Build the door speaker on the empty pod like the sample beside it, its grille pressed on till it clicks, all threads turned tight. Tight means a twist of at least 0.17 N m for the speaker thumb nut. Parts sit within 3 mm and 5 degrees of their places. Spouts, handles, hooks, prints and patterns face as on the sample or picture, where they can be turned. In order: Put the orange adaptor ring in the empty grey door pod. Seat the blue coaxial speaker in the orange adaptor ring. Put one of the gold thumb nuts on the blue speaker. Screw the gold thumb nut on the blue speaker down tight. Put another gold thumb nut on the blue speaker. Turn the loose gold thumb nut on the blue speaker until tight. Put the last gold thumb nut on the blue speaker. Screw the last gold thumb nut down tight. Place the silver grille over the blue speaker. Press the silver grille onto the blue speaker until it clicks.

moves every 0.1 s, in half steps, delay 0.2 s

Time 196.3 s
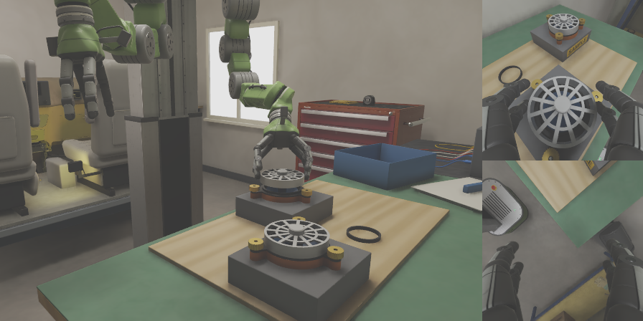C514 R433518417513599491516489402126t518426647i518574647m482574647r482426647e431482494 L527558461498564424400500503098t518557646i518443647m482441646r482559646e504511582

L502508501
L502510501500502500500r500482501
L501510503m500517501
L499510502
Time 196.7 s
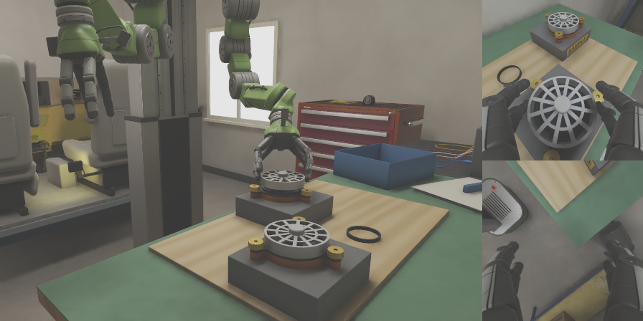C514 R433518417513599491516489402126t518426647i518574647m482574647r482426647e431482494 L527559461497565424400500504098t518557646i518443647m482441646r482559646e504511582

L498508504r500481501
L499508502m500518501
L501508503
Lm500519501r500480501
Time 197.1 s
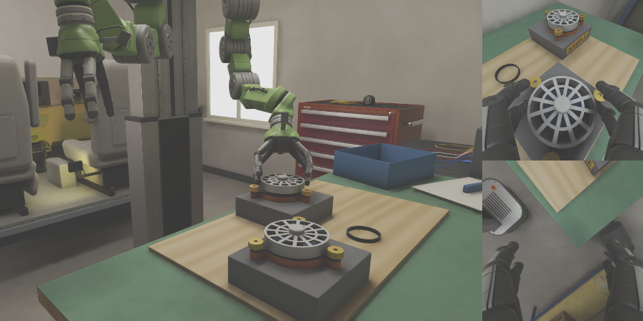C514 R433518417513599491516489402126t518426647i518574647m482574647r482426647e431482494 L527561461497565424400500504098t518557646i518443647m482441646r482559646e504511581

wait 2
Lt500504500i500496500m500497500r500503500
Lt500510500i500490500m500490500r500509500
Lt500514501i500485500m500483500r500516500
Lt500512500i500487500m500484499r500515499
